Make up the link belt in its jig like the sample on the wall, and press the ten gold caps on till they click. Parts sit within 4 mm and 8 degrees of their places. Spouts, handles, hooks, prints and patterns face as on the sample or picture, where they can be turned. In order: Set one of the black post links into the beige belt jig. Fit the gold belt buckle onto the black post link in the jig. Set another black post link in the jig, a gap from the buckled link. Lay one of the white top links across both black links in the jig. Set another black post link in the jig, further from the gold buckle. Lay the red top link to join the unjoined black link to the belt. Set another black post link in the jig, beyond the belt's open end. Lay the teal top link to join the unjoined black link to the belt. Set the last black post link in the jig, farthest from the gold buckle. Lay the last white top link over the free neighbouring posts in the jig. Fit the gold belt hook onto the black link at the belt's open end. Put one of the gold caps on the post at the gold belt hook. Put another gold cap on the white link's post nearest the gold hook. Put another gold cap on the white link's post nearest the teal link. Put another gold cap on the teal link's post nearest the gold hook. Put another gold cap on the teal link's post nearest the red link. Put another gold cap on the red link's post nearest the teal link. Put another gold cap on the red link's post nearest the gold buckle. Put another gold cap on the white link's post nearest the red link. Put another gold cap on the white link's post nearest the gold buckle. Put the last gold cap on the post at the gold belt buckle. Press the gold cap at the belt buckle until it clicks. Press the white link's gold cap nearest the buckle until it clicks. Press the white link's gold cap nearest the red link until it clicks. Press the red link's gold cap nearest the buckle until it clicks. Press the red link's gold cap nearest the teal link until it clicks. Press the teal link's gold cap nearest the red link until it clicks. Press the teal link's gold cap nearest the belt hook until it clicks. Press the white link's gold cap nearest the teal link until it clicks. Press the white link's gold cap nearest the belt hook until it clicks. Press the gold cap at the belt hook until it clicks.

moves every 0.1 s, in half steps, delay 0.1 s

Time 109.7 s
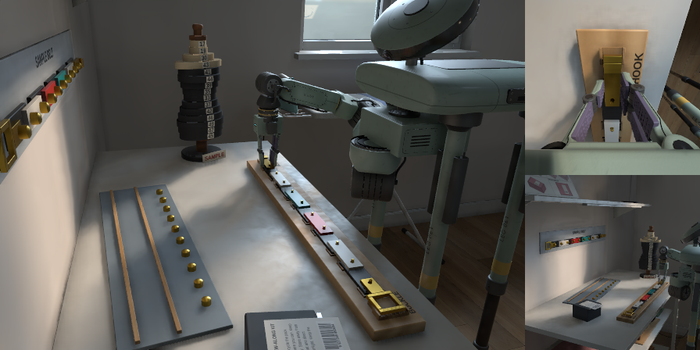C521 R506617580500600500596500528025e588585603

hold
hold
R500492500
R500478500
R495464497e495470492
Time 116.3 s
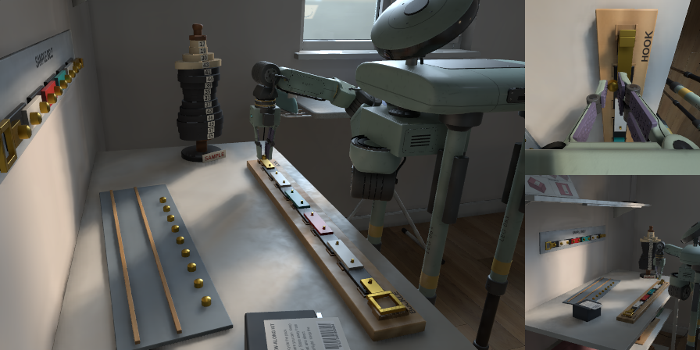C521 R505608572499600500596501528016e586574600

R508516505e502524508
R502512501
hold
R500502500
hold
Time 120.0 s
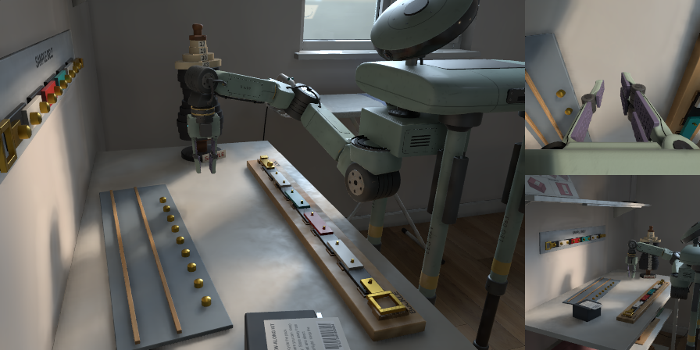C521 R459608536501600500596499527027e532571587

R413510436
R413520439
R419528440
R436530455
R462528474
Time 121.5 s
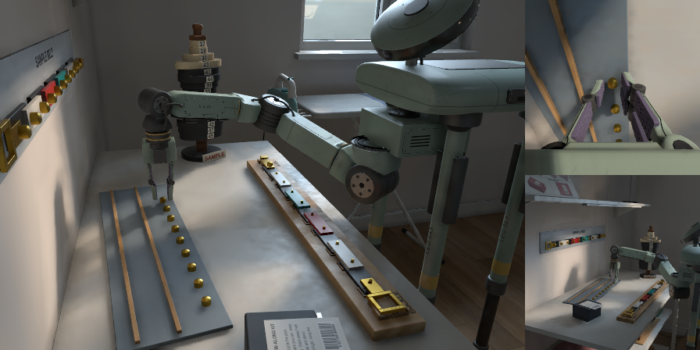C521 R434620517500600500596500528027e508576566

hold
hold
R500500500500500500487
hold
R500502500
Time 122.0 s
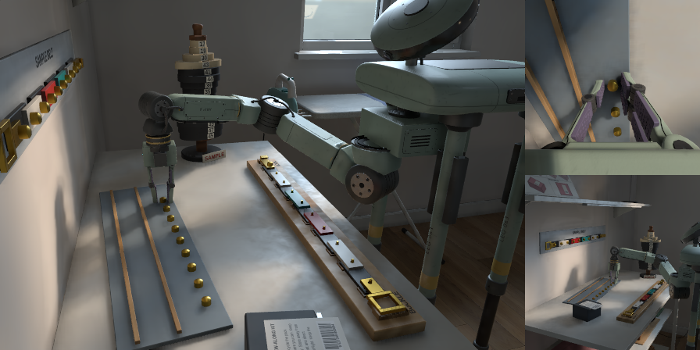C521 R434622517500600500596500528025e507577567

hold
hold
hold
R502478501
R503454502
R513436506
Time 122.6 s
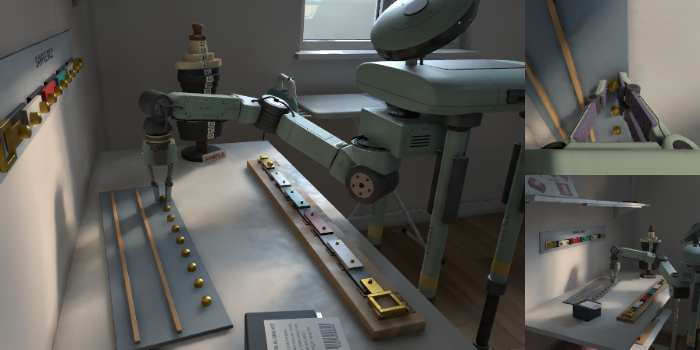C521 R434619517500600500596500528016e508576567

R528438512
R556454528e541480537
R582472542e562488562
R600490551e577496576
R606496552
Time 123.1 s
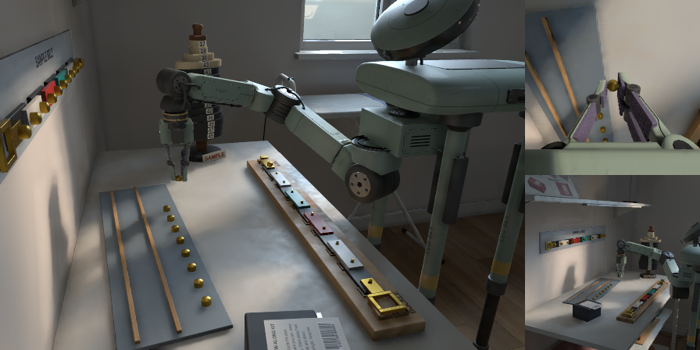C521 R447607524499600501596501528016e516570573

R609500552
R609502552
R609502552
R608500553
R608500553e600522548
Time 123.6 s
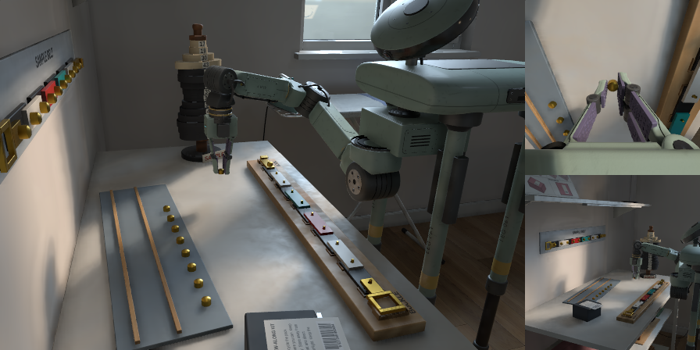C521 R475607537499600501596501528016e540570591

R610502554
R606502552
R609502552e629504519
R598504547e622502508
R587510542e613502500
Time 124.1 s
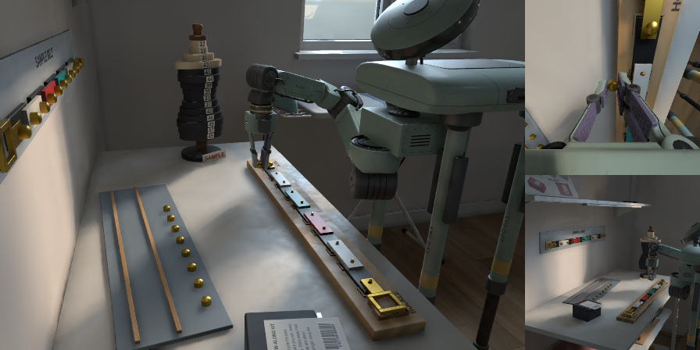C521 R503607551499600501596501528016e569575601

R557514529e581500494
R529516514e547492492
R510516504e518494494
R502512501
R500506500
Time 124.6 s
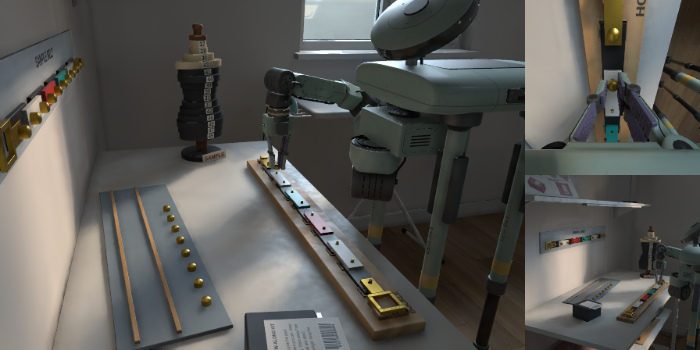C521 R513611556500600500596500528016e588575600

hold
hold
R499504502
R499508502
R500512500
R500512500
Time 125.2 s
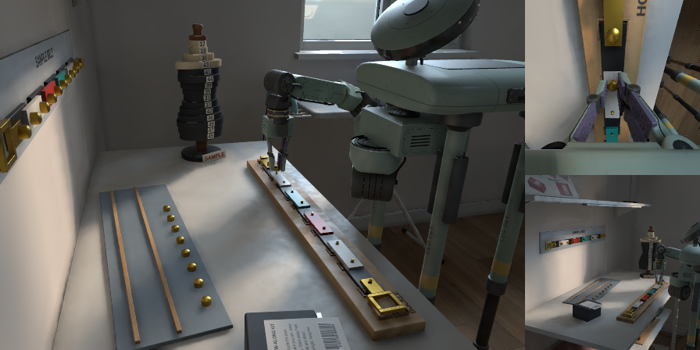C521 R513612556500600500596500528016e588575600

R500512500
R500510500
hold
hold
R500504500500500500511
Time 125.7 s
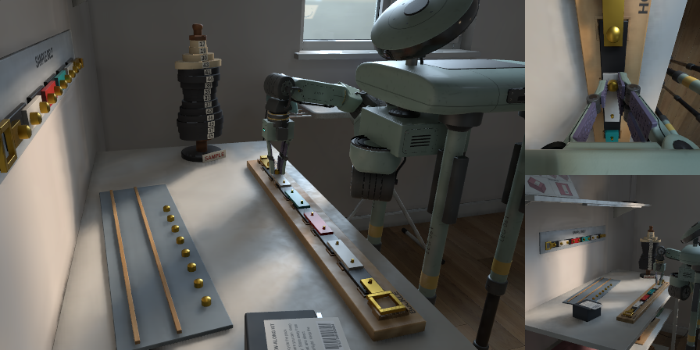C521 R513614556500600500596500528016e588576601

hold
hold
hold
R500492500
R500482500
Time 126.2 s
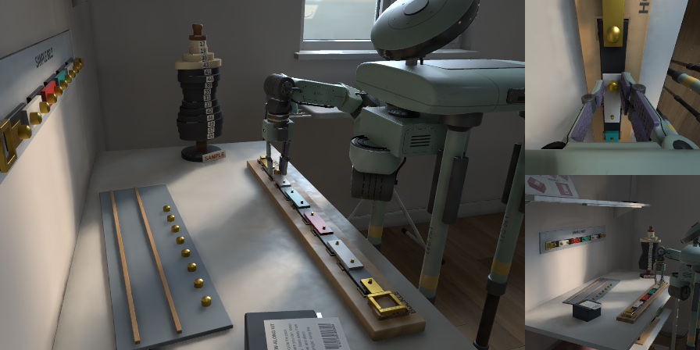C521 R513615556500600500596500528027e588576601

R495472497
R486468492
R467472477e449484499
R444484461e417488500
R424492448e393488497
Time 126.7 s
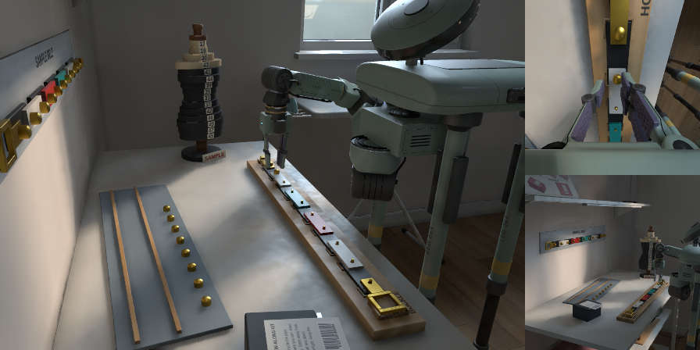C521 R510608554500600500596500528027e583573600

R415498440e381490490
R413500439e381494483
R413500439e387500477
R412500438e391498467
R413502439e396502463
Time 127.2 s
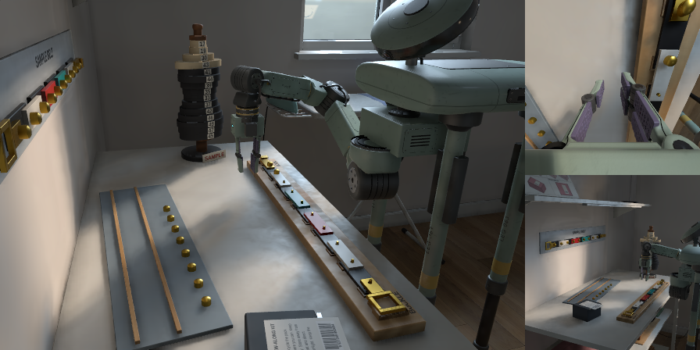C521 R489607539501600501596499528027e554570596

R413500439e404498457
R412500438e401504450
R412500440e409506446
R410500439
R413504439
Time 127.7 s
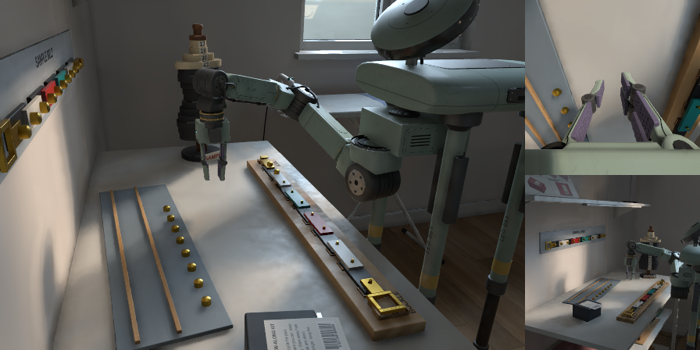C521 R466607523501600500596499528027e527571584

R413512439
R416520443
R419528445
R437530458
R461530476
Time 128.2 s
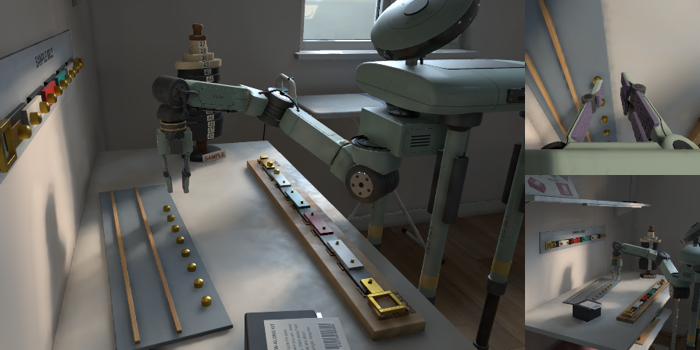C521 R445611507501600501596499528027e509571566

R482522491
R494510499
hold
hold
hold
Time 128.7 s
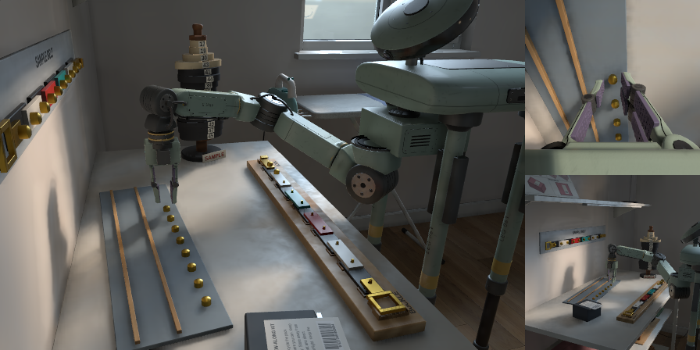C521 R439615504500600500596500528027e505574562

R502516501
R502532501
R499534502
R500524500
R500512500
hold
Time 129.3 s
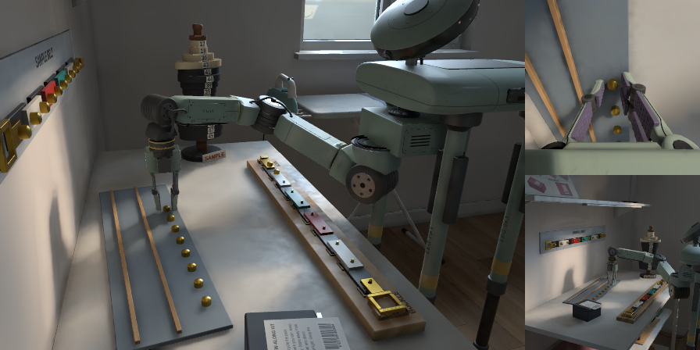C521 R439621504500600500596500528027e505576563

hold
R500500500500502500487
hold
hold
hold
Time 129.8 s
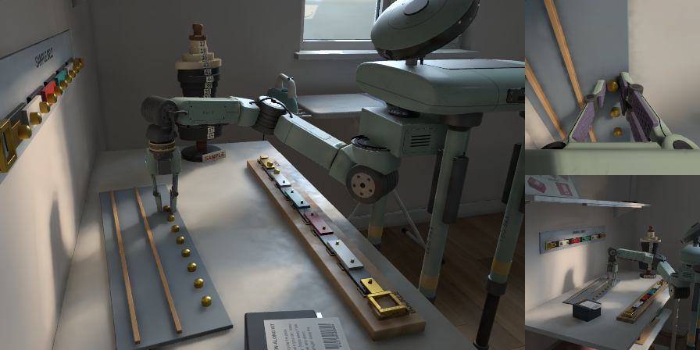C521 R439622504500600500596500527019e505576563

hold
hold
R500478500
R502454501
R513436506
R528436512e518476509
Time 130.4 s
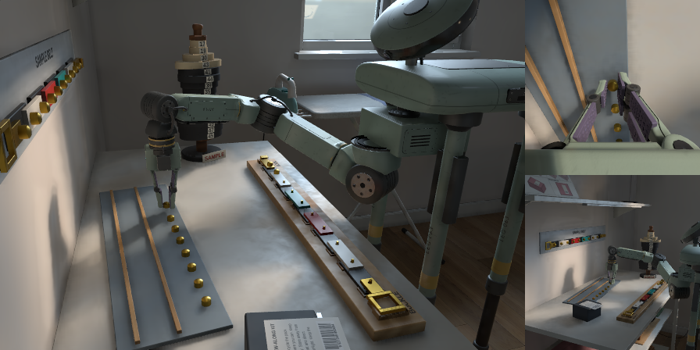C521 R439617504500600500596500527016e506574563

R557454526
R584474536
R602488545
R605496547
R607502548
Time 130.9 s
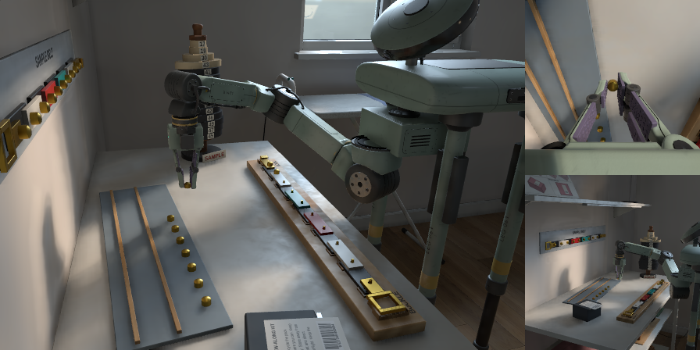C521 R455607511499600500596501527016e517569573

R610502547e581510567
R610500547e581516562
R607500548
R607502548
R610502547
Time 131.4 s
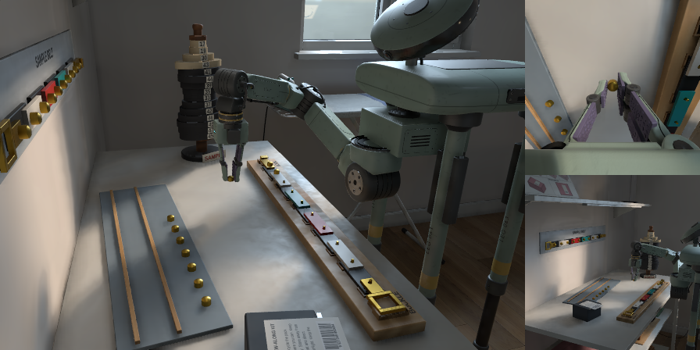C521 R483607523498600500596501527016e538571590

R608500546
R605502547e616508533
R596506543e613508523
R585510537e609506514
R558514524e582500504
